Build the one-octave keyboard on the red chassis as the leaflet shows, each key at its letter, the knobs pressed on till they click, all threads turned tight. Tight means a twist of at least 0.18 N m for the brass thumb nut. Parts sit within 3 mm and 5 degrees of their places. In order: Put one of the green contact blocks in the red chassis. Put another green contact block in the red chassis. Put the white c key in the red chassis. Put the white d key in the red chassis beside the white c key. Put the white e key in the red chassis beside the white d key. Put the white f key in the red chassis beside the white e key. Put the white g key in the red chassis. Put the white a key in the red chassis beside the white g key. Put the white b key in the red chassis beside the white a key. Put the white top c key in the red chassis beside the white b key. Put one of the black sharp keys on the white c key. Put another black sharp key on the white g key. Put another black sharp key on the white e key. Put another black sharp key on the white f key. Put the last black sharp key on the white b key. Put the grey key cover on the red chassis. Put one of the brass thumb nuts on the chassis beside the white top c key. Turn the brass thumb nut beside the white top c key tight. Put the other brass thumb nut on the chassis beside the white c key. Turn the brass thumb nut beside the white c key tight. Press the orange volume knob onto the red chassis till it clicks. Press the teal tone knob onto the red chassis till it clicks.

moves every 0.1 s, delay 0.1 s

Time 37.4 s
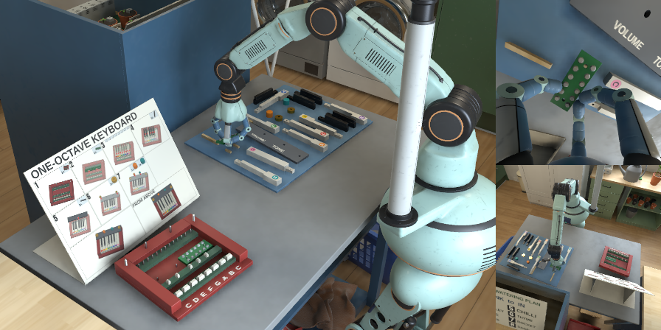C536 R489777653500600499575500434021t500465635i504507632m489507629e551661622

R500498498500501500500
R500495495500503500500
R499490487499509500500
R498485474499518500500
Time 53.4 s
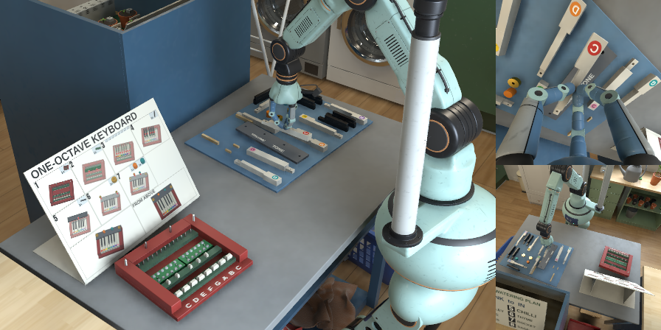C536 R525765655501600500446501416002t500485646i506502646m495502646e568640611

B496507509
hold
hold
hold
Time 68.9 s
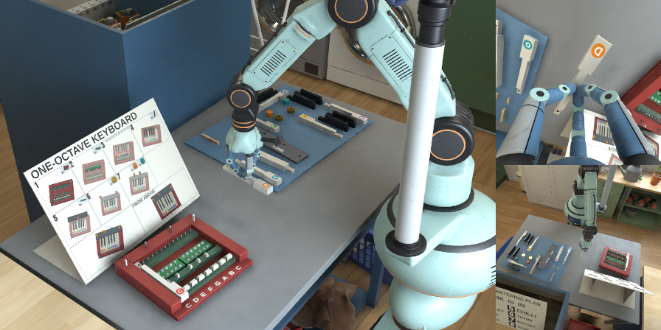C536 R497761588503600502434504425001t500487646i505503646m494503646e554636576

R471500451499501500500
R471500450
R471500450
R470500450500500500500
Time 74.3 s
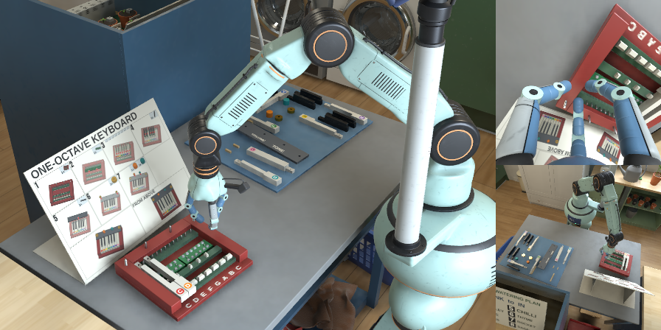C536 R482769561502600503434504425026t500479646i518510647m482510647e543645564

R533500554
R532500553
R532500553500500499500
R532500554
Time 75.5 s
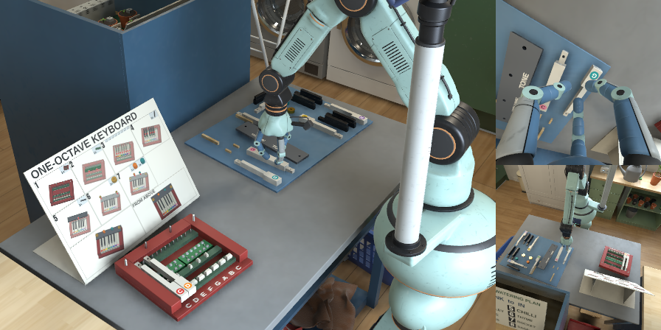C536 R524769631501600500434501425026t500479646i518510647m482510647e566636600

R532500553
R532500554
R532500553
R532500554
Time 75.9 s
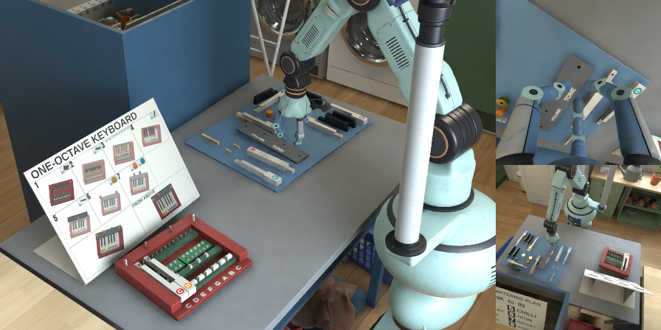C536 R538769654501600500435501424026t500479646i518510647m482510647e573638612

R531499554500500500500
R531500552
R531503551
R527506545
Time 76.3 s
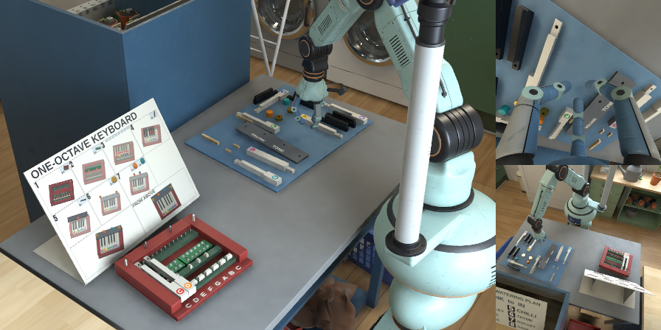C536 R552770677500600499435500424026t500479646i518510647m482510647e580644624

R519513533
R511518520
R505516509
R501510502
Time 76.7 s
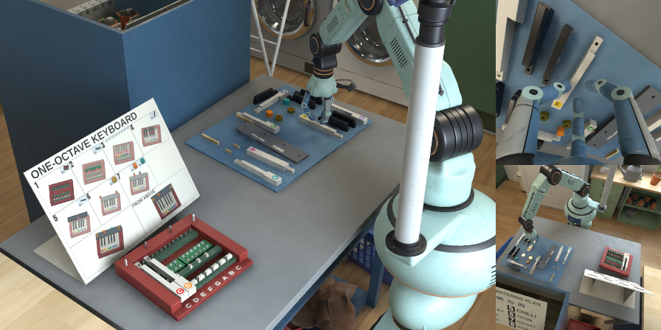C536 R558776687501600499435500424026t500479646i518510647m482510647e582651631

R500505500
hold
hold
hold
R499502499
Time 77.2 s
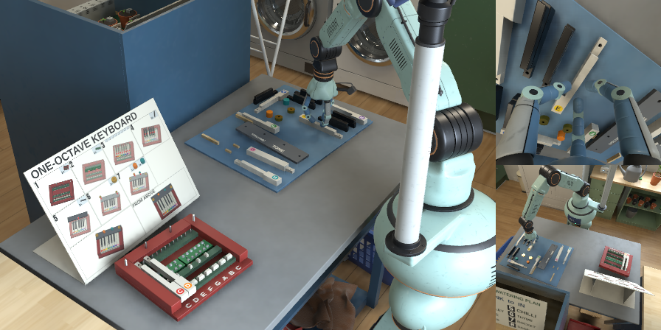C536 R558777687501600500435500424026t500479646i518510647m482510647e582651631

R498504499
R499504499
R500504500
R500504500
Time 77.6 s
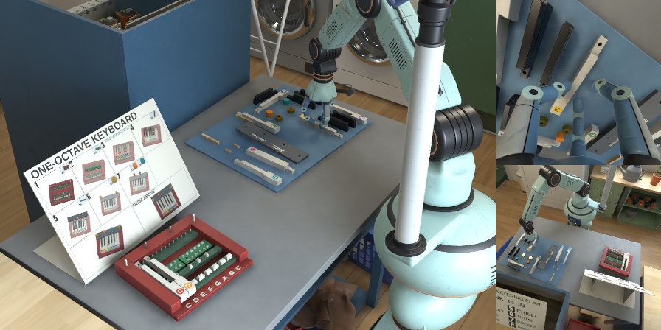C536 R558779687501600500435501424026t500479646i518510647m482510647e582652632

R500504500
hold
R500501500
Rt500505500i495498500m505497500
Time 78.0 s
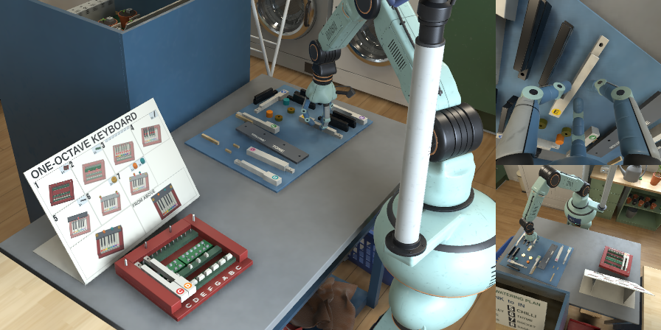C536 R558780687501600500435501424026t500479646i518510647m482510647e582653632

hold
Rt500505500i495497500m505497500
Rt500505500i495497500m505497500
Rt500505500i495497500m505497500
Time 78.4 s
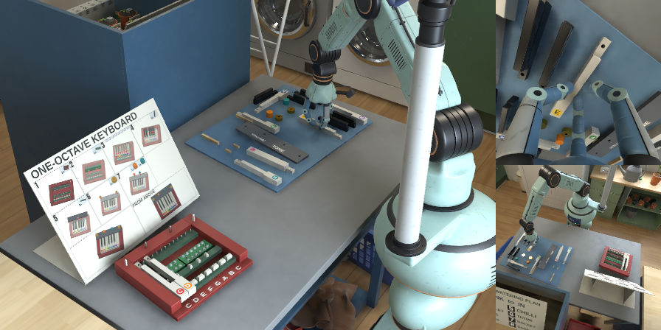C536 R558780687501600500435501424015t500484647i513508647m487507647e582653632

Rt500499500i495497500m505497500
Ri494496499m506496499
Rt500499499i494496499m506496499
Ri494496499m506496499
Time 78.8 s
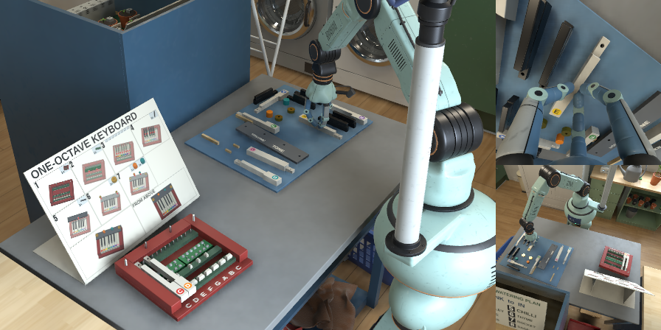C536 R558780687501600500435501424007t500483647i508505647m492505647e582653632

Rt500506498i494496496m506496496
Rt500509497i492495494m508495494
R500498500t500509497i491495494m509495494
R500494500t500507497i491495494m510495494
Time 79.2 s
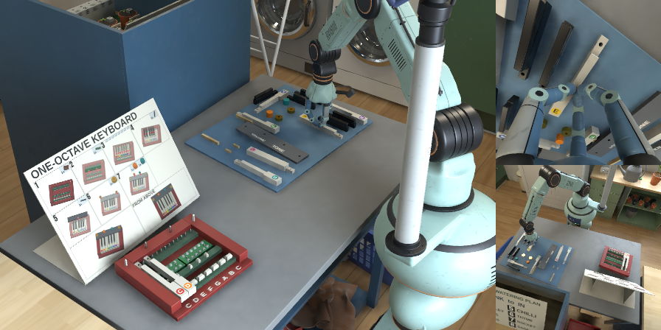C536 R558779687501600500435501424002t500486646i506503646m494503646e582652632

R500487500t500508496i490494493m510494493
R500482500t500509496i489494493m511494493
R500484500t500510495i488493492m512493492
R500490500i487493491m513492491
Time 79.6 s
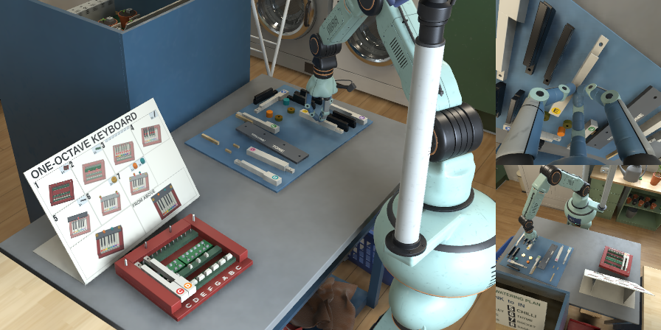C536 R558773687501600500435501424002t500486646i506503646m494503646e583649630

R500495500t500512494i486492490m514492490
Rt500513494i485491490m515491490
hold
hold
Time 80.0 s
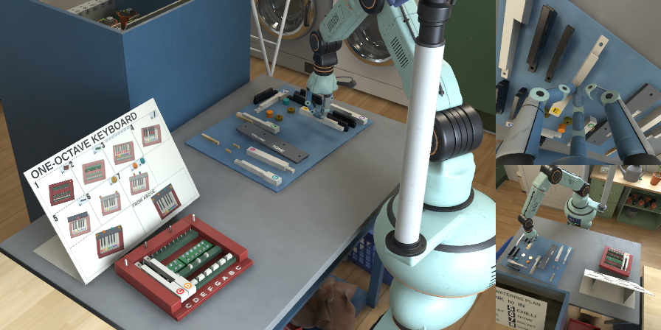C536 R558772687501600500435501424002t500486647i505503646m494503646e583648629

R499497497500501501500t500513493
R496494491500504501500
R490489477500512500500
R485485464499519500500
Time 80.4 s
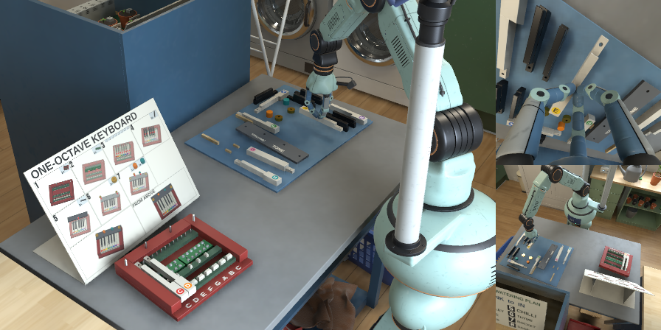C536 R556769682500600500429500430001t500486647i505503646m494503646e582645626

R480489453499524500500
R476495447499528500500
R474498444499530501500
R474499445499530501500
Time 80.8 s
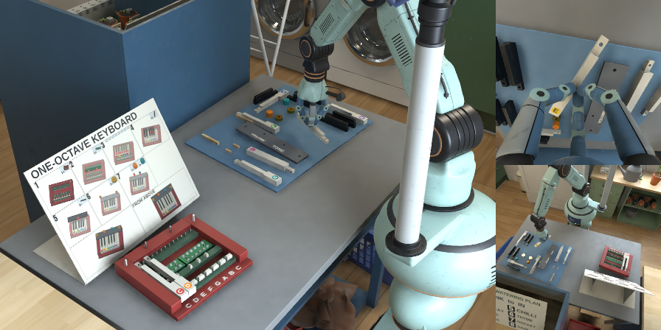C536 R546766660500600500407500464001t500486647i505503646m494503646e578636614

R474500445499530500500
R473501444499530500500
R472500445498530501500
R472500446498530501500
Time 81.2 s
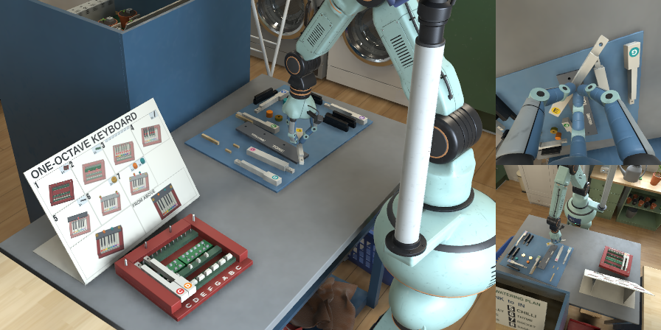C536 R534766636499600499400499508001t500486647i505503646m494503646e573632602

R471500446498530500500
R470500445498530500500
R470500446498530501500
R469500446499530501500
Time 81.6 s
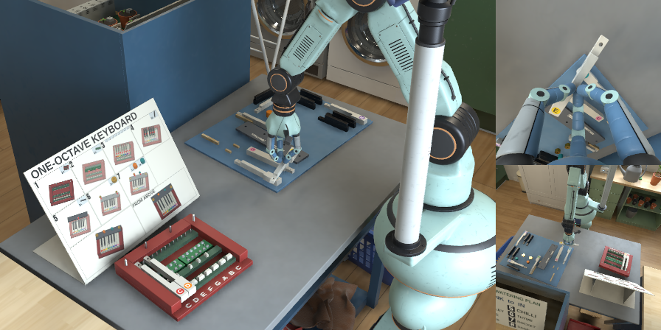C536 R521766613499600499413500550001t500486647i505503646m494503646e566631591

R469500447499530500500
R468500448498530500500
R467501448498530500500
R467501447498530500500
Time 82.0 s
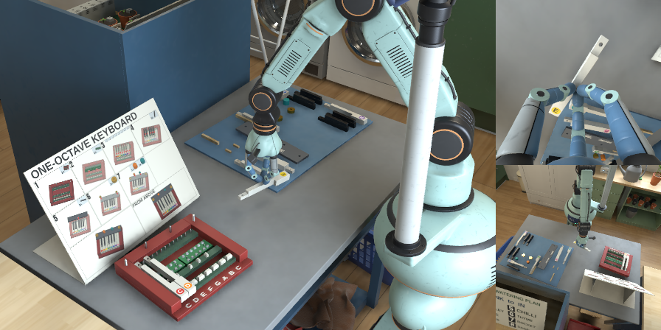C536 R508766590499600499444501583001t500486647i505503646m494503646e559633580

R467500448498529501500
R466500449498530501500
R465500449498530500500
R465500449498530500500
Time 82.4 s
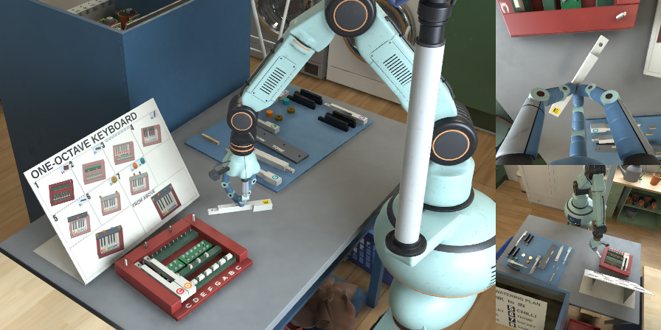C536 R494766568498600498485502599001t500486647i505503646m494503646e552637569

R464500448498530500500
R464500450498530500500
R464500450498530500500
R464500450498530500500
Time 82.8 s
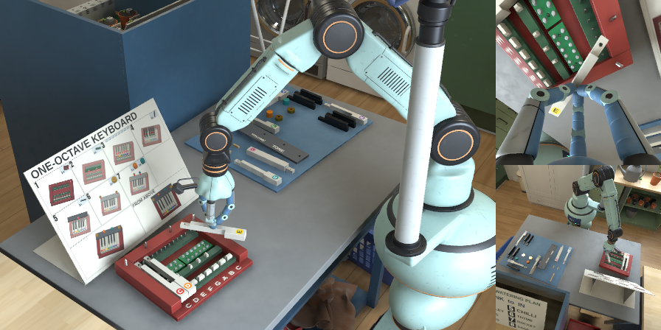C536 R478766545498600497530504595001t500486647i505503646m494503646e544645558

R465500453498528500500
R468500458498526500500
R476503469498520500500
R485506481499512500500
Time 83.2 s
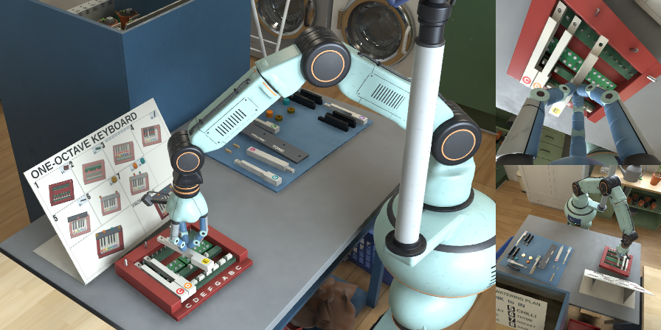C536 R465767528498600496563505578001t500486647i505503646m494503646e537656549

R492508491499506501500
R497508497
R500506500
hold
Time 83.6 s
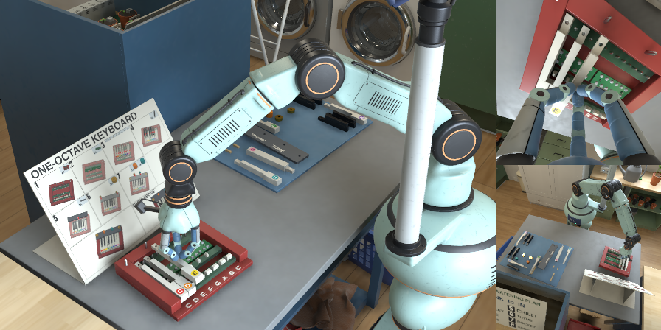C536 R463770525497600495567506574001t500486647i505503646m494503646e535659547

hold
hold
R500501501499500501500
R501502501498500502500
R501503501
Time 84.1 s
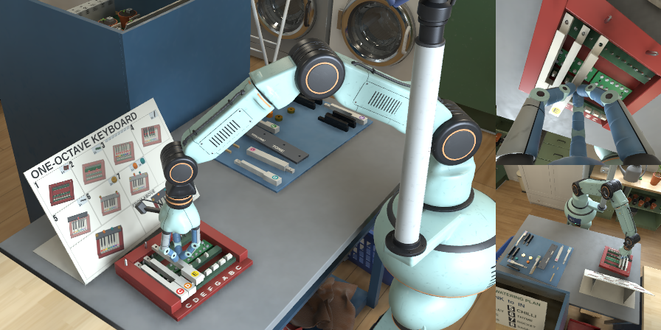C536 R463770525496600494567507574001t500486647i505503646m494503646e536658548

R500503500
R500505500
R500507500
R500507500
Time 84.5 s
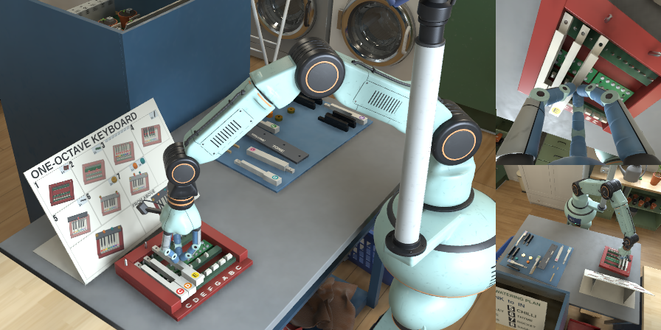C536 R463772525495600493567508574001t500486647i505503646m494503646e535659548

R500506500
R500505500
R500504500
hold
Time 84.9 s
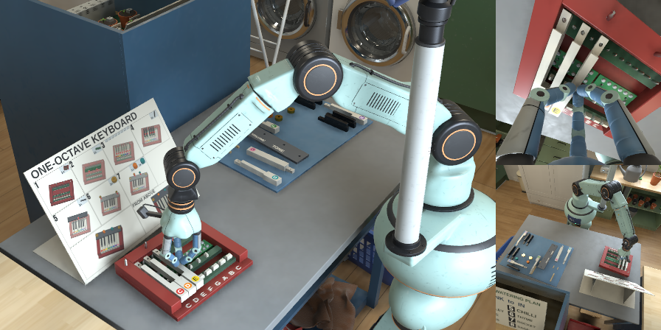C536 R463775525495600493567508574001t500486647i505503646m494503646e534660548

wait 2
Rt500511494i487493491m513493491
Rt500506497i496498496m505498496
Rt500499499i506503500m495503500
Rt500496500i509505501m491505501
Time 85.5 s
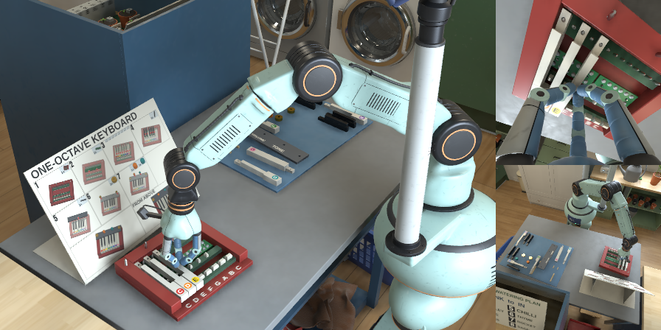C536 R463775525495600493567508574002t500487646i506504645m494504646e534660548

hold
hold
hold
hold
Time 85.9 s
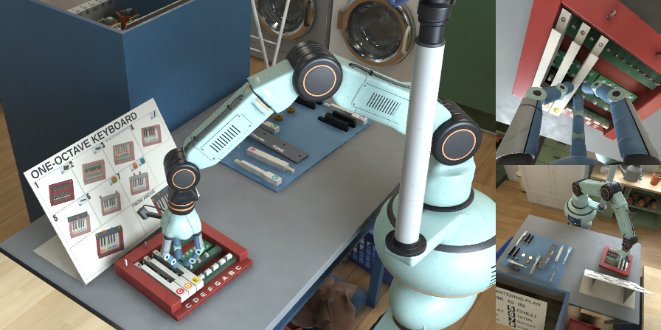C536 R463775525495600493567508574018t500483647i514508647m486508647e534660548

R500499500
R500496500
R500491500
R501486501
R503486507t500496500i504502500m496502500
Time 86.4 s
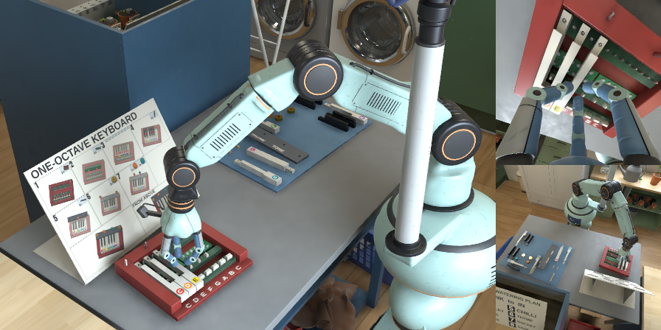C536 R463772526495600493567508574018t500483647i514508647m485508647e535658548

R507491517
R512496530i503502500
R517499543
R520500551501500499500
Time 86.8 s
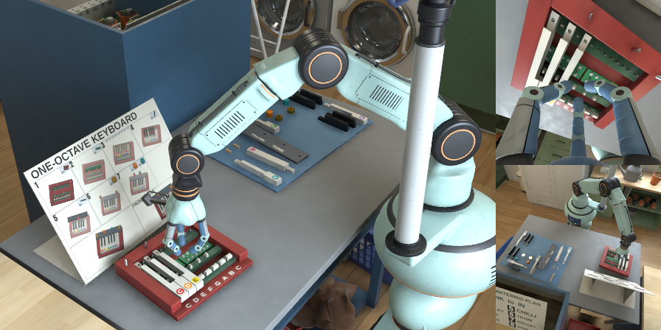C536 R467769535495600493567509574026t500479647i518510647m482510647e539652555

R522500555
R522500555
R521500556501500499500
R520500557
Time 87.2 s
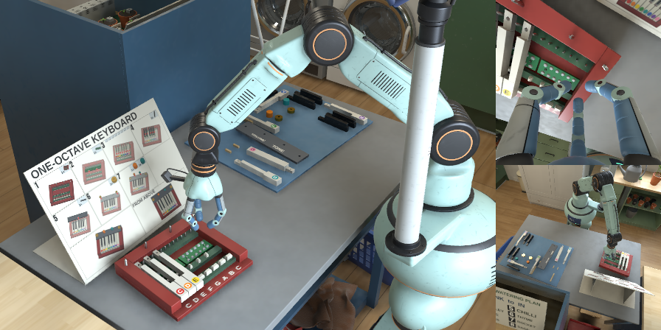C536 R476769559495600494567508574026t500479647i518510647m482510647e543645567

R519500557501500499500
R519500557501500499500
R518500557502500499500
R518500558
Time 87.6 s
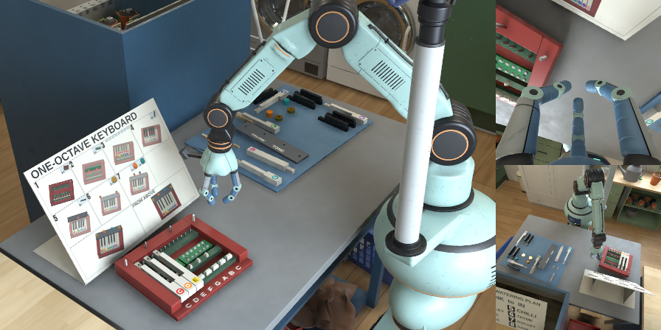C536 R485769584496600495567507574026t500479647i518510647m482510647e548643580

R517500558
R516500557501500499500
R516500559
R515500559501499499500
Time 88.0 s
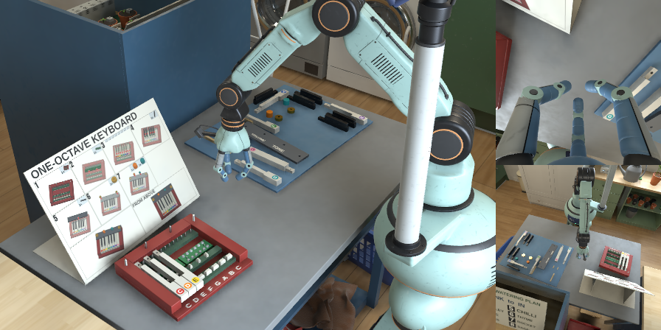C536 R492769609497600496567505574026t500479647i518510647m482510647e552643592

R515501557502499499500
R514500558502500499500
R513500559
R512500559
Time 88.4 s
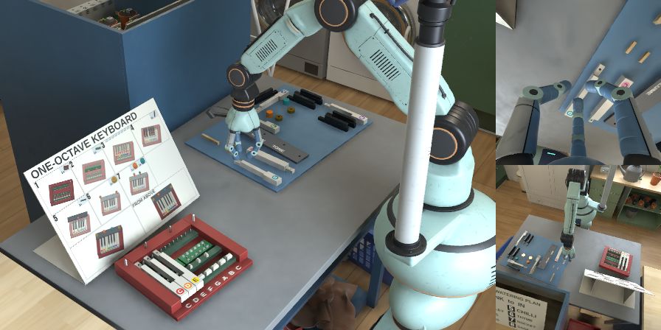C536 R498769634498600497566504575026t500479647i518510647m482510647e555647604

R512500558501500499500
R512500559502500499500
R511500559
R510500559
